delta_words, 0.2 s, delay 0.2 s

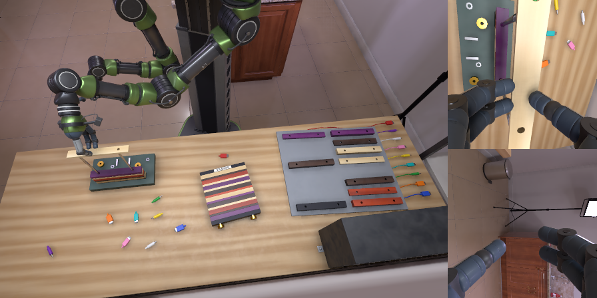R -769 956 804, -90 26 -36, -24 -97 -10, 34, tips 0 -26 146, 12 25 146, -12 25 146. L -467 762 407, 4 97 -26, 10 -26 -96, 15, tips 0 15 143, 12 -16 146, -12 -16 146. Base. Camera 1923, 0 88 47, 100 0 0

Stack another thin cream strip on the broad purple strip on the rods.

R right 0 tipaway 0 close 1t500500499i500499500m500499500 L left 14 down 23 away 6 tipaway 0 close 14t500473484i500518493m500518493 B500500500
